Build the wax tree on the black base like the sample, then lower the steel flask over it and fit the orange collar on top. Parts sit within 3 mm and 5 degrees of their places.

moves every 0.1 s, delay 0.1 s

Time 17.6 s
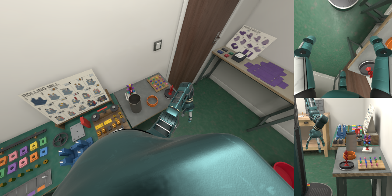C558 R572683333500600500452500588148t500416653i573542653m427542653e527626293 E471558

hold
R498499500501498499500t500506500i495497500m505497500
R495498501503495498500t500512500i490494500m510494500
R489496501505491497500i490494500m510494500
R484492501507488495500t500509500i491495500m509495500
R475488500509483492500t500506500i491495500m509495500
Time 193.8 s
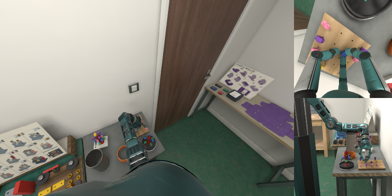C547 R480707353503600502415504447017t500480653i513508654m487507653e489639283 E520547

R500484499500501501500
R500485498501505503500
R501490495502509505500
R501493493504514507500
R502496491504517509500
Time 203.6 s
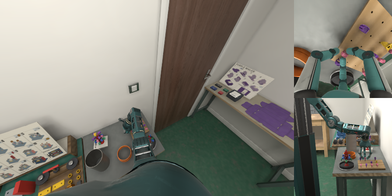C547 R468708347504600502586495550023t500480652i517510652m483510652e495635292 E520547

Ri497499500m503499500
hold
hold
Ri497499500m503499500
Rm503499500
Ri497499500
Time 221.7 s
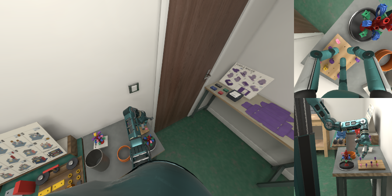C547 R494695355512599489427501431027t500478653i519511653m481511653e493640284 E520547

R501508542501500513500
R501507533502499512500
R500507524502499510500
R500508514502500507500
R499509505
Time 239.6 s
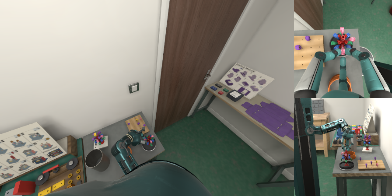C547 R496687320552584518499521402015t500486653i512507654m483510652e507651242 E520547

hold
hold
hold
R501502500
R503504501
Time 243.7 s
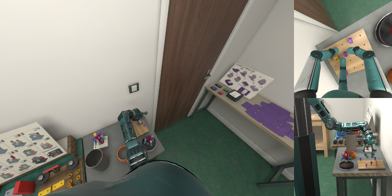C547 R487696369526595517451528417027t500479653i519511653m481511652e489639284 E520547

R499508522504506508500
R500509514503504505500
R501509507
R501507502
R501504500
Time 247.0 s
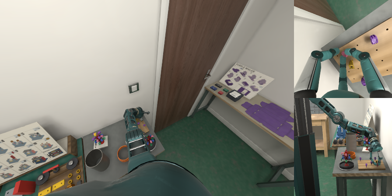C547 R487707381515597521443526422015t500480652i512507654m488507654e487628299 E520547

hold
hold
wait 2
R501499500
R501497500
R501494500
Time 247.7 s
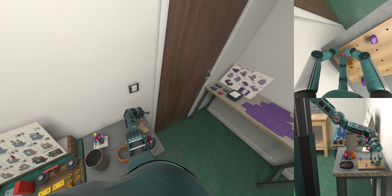C547 R487707381515597521443525422015t500480652i511507653m488507654e487628299 E520547

R500491500
R500487500
R500484500500501500500
R500486498501505502500
R499490497503509505500
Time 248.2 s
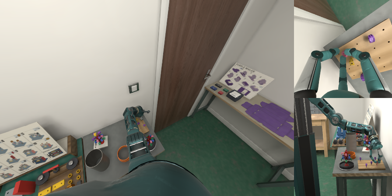C547 R487701381515597521442526423015t500480652i511507653m488507654e489631295 E520547

R500494494504514508500
R500496493505518509500
R501497492507522511500
R501497491509526512500
R503496490511529513500
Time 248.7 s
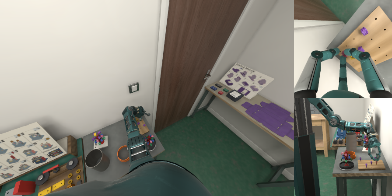C547 R487699378508596525421521443015t500480652i511507653m488507654e490634292 E520547

R503496490511531513500
R504496490512532512500
R504495490513532511500
R504495490513532511500
R505495489514532510500
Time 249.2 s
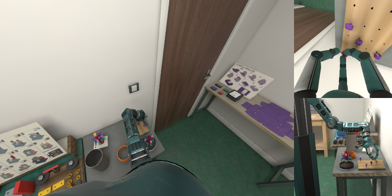C547 R489696373506589544400506502015t500480652i511507653m488507654e491638285 E520547

R505496488515532509500
R504496488515532509500
R502496488515531509500
R502496487516531508500
R502496487516532508500
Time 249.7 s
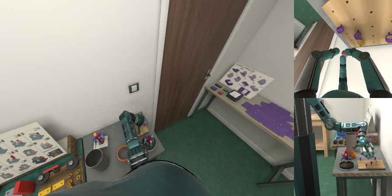C547 R491694368519579558414485549015t500480652i511507653m488507654e490640282 E520547

R502496487516532508500
R502496488516532508500
R503496488515532508500
R503495489514533509500
R504495490514533509500
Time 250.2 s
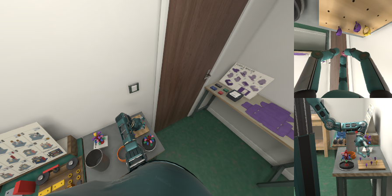C547 R493692361544566561456457578015t500480652i511507653m488507654e488641280 E520547

R504495490513533508500
R503495489512533508500
R503495488512534508500
R503495489511534508500
R502495490511535508500
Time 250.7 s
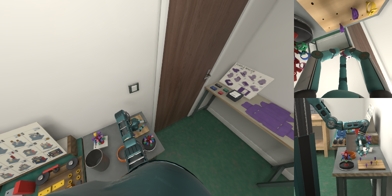C547 R495689355566562543511436576015t500480652i511507653m488507654e487638284 E520547

R501495490511534508500
R502495490511534507500
R503495490510535507500
R504495490510535506500
R504495491510535506500
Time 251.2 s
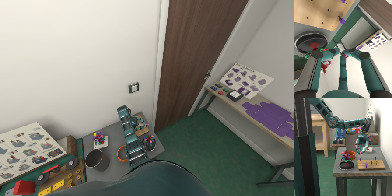C547 R496687349574566511557429541015t500480653i511507653m488507654e488636288 E520547

R505495491510534505500
R506496491510534505500
R506496491510534505500
R506496492510535505500
R505497492509535506500
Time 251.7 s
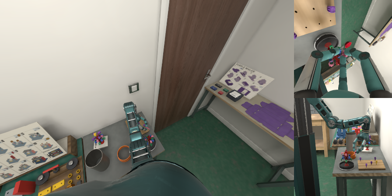C547 R498685343564574481573433487015t500480652i511507653m487507654e493636289 E520547

R504497492508535506500
R503496494508533506500
R502496496507530505500
R501497497506525505500
R500498498505520505500
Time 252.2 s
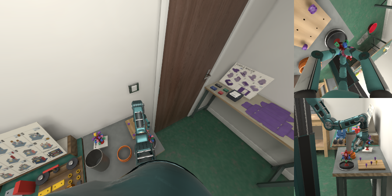C547 R499683339538584461557446438015t500480652i511507653m487507654e499638287 E520547

R500499498504515504500
R501500498502512503500
R501502498501507501500
R502503497501504501500
R501503497
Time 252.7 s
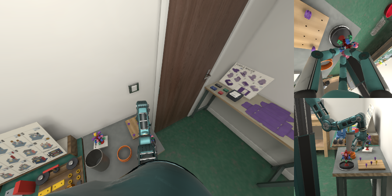C547 R499683338522588458542453422015t500480652i511507653m487507654e501640285 E520547

hold
hold
hold
hold
R502503498499500503500
R504505496498500505500
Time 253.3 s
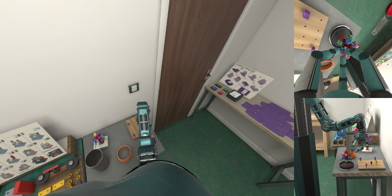C547 R499684338520589458541454421015t500480652i511507653m487507654e502641284 E520547

R504507495
R503506496499500502500
R502505497
R501504497
hold
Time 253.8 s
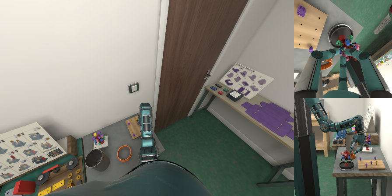C547 R501687336516589457543454422015t500480652i511506653m487507654e504641283 E520547

hold
hold
R501499501
R500497502
R498497502
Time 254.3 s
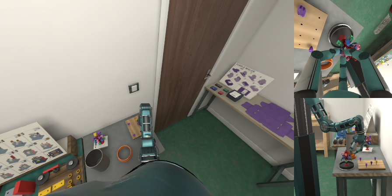C547 R501686336516589456543454422015t500480652i511506653m487507654e504641283 E520547

R496498501i497498498
R498501500i497499499m503498498
R500502498
R502503497
R502503498
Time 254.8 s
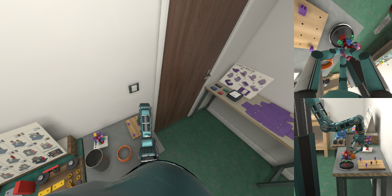C547 R500687336516589457543454422015t500480652i511507653m487507654e503641283 E520547

R501503499
R500501499
hold
hold
R501503498
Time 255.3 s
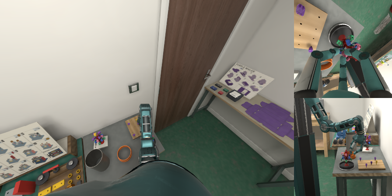C547 R500687335516589457543454422015t500480652i511507653m487507654e504642282 E520547

R502505497
R502505496
R501503497
hold
hold
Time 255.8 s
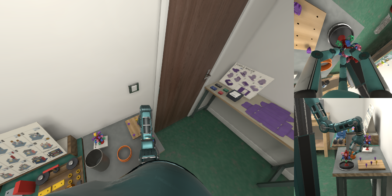C547 R501689334516589457543454422015t500480652i511507653m487507654e504643281 E520547

R501501499
R501502499
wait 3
Ri499499499m502499499
Ri499500500m501500500
Rt500499500i501501500m499500500
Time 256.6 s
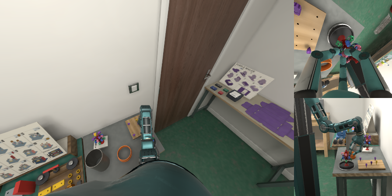C547 R501689334516589457543454422015t500480652i511507653m487508653e504643280 E520547

Rt500498500i502501500m498501500
Rt500497500i502501500m498501500
Rt500496500i503501500m497502500
Ri503502500m497502500
Rt500499500i505503500m495503499
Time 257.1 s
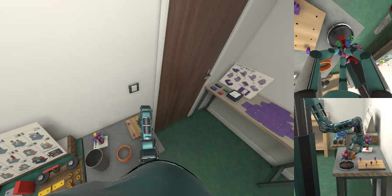C547 R501690334516589456543454422022t500477653i514508653m484509654e504643280 E520547

Rt500502500m497502499
hold
R500499500
R500498501
R499496502
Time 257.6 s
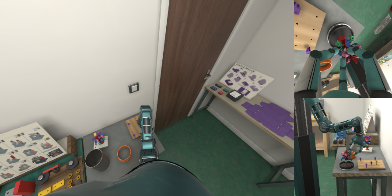C547 R501689334516589457543454422027t500478653i518511653m481511653e504643280 E520547

R499493503m501500500
R498492503
R499494503
R499495503500499500500
R499494503500498500500
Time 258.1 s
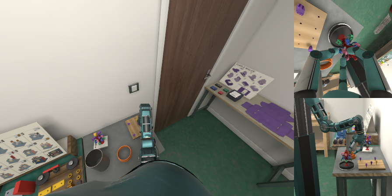C547 R500686335516589457543454422026t500478653i518511653m481511653e504642282 E520547

R499494503500492498500
R500496502500482496500
R499498502500473494500
R499500502500468494500
R498501503499466494500
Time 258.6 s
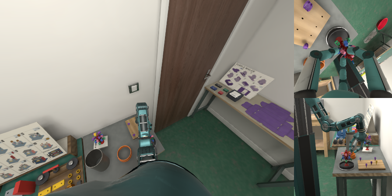C547 R501684336533587464560451437026t500478653i518511653m481511653e501641283 E520547

R498501505499465494500
R497501506499465494500
R497502507499465494500
R496503507498465494500
R496503508498465494500
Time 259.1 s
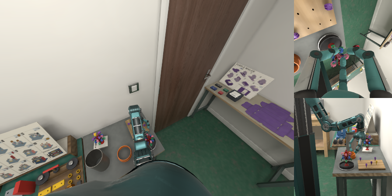C547 R500685340557582491580443483026t500478653i518511653m481511653e497642280 E520547

R496503508497465495500
R497504508497465495500
R499505507496466495500
R500506507496466494500
R500506508496466494500
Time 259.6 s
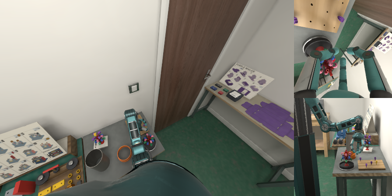C547 R499687345559576527566435538026t500478653i518511653m481511653e496644275 E520547

R501506508495465494500
R501505509495465494500
R500506510494466494500
R499506510494466494500
R499505510493466494500
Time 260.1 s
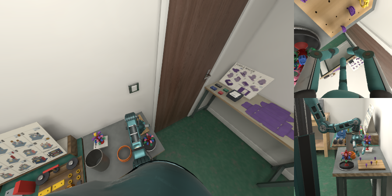C547 R498690350545574550529435570026t500478653i518511653m481511653e497646272 E520547

R499505509493466495500
R499505509492466495500
R500505508491466494500
R501504508490466494500
R501504508489467495500
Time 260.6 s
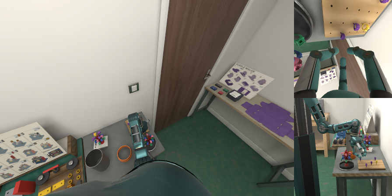C547 R497692355519579559475446580026t500478653i518511653m481511653e499646272 E520547

R501504508489467495500
R501504508489467495500
R501504507489467495500
R500504508489467495500
R499505507489467494500
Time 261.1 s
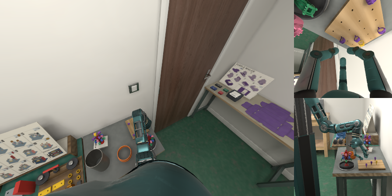C547 R498695359495589546429464560026t500478653i518511653m481511653e500644277 E520547

R498504507489467493500
R498504506489467492500
R499504505489467492500
R500504505489467492500
R501503505489468491500
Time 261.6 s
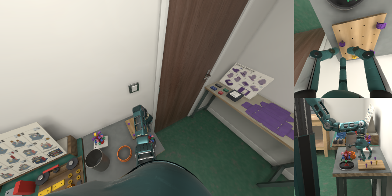C547 R497698362487597519402485510026t500478653i518511653m481511653e499638287 E520547

R501503504489469490500
R502504503490473491500
R503504503492479493500
R502505502495486495500
R501506501
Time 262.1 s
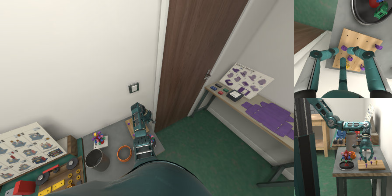C547 R498699363496600500405496470026t500478653i518511653m481511653e497634293 E520547

R500505500
R500504500
hold
R500501500
hold
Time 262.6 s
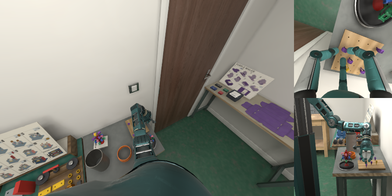C547 R498702363497600499405497468026t500478653i518511653m481511653e496634294 E520547

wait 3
R500502500500497500500t500502499i497498499m503498499
R499505500500493501500t500506498i493496497m507496497
R499507500500490501500t500502499i497499499m502499499
R500507500500490501500t500504499i495497498m505497498
R500509499500493500500t500498501i503502501m497502501
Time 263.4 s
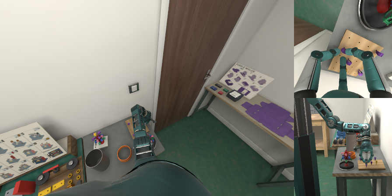C547 R498704363497600498409496458018t500482651i514508651m486508651e496634293 E520547

R500511499
R499510499
R499507501i502501501m498501501
R500504500
hold
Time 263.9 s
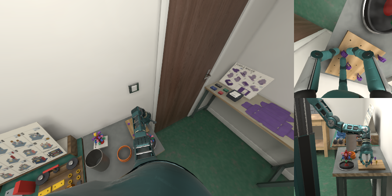C547 R498708363497600498411496455023t500480652i517510652m483510652e496634293 E520547

hold
hold
hold
Ri497499500m503499500
hold
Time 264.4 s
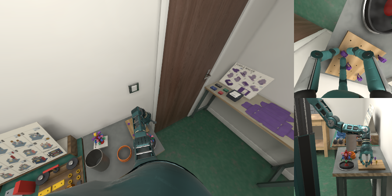C547 R498708363497600498411496455023t500480652i517510652m483510652e496635293 E520547

hold
Ri497499500m503499500
Ri497498500
Rm503498500
hold
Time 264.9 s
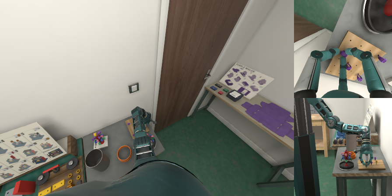C547 R498708363497600498411496455018t500480652i514508653m486508653e496635293 E520547

Ri497498499
Rm503498500
Ri496498499
Rm504498499
Rm505497498
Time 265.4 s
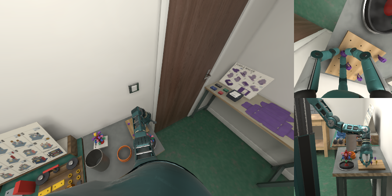C547 R498708363497600498411496455017t500480652i513507653m486508654e496635293 E520547

hold
hold
hold
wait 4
R500499500
R500497500
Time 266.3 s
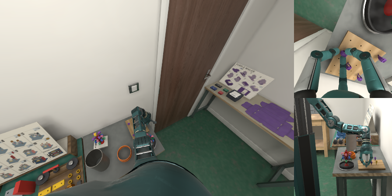C547 R498708363497600498411496455017t500480652i513507653m487507654e496635293 E520547

R500495500
R500492500
R500487500
R500482500499499501500
R503480497496495503500
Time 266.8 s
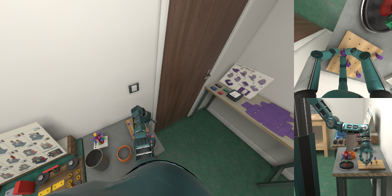C547 R498703363496600498411496454017t500480652i513508653m487507654e497635291 E520547

R506480493492491506500
R509481489488487509500
R511480485486483511500
R515476480483479514500
R517472474480476517500
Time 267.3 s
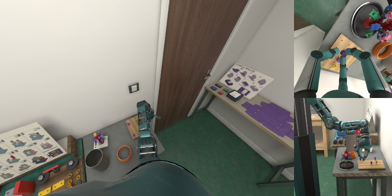C547 R501693357485597479424475439017t500480652i513508653m487507654e501635292 E520547

R518471473480475517500
R517473474482476516500
R514478479485479514500
R510483484487483512500
R507488488490487509500
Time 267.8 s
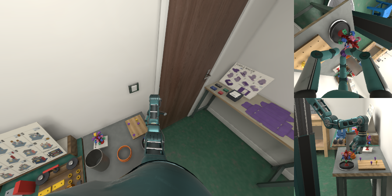C547 R509680343477579443464439430017t500480652i513508653m487507654e510631298 E520547

R505492491492490507500
R503499492495494504500
R500503494498497502500
R499503496
R499501499500500500500
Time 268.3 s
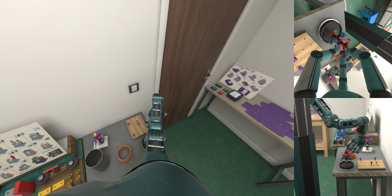C547 R511678339478571433478429432017t500480652i513508653m487507654e512629300 E520547

hold
hold
hold
R498503497501498498500
R497506494502496497500
R496507493502496497500
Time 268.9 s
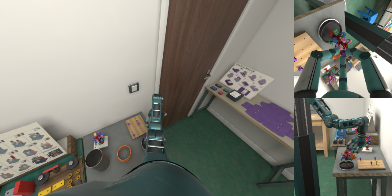C547 R510678338480571433478430432017t500480652i513508653m487507654e512630299 E520547

R498506495
R499506496
R499505497
hold
hold
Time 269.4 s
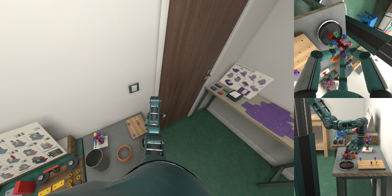C547 R509682336484573434479432430017t500480652i513508653m487507654e510632296 E520547

hold
R499502498
R499504497
R499505496
R500503497
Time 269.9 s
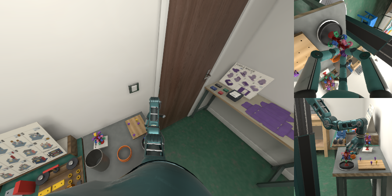C547 R509683335484573434479432430017t500480652i513508653m487507654e510633295 E520547

R500502498
hold
hold
hold
Ri499500500m500500499
Rm501500500
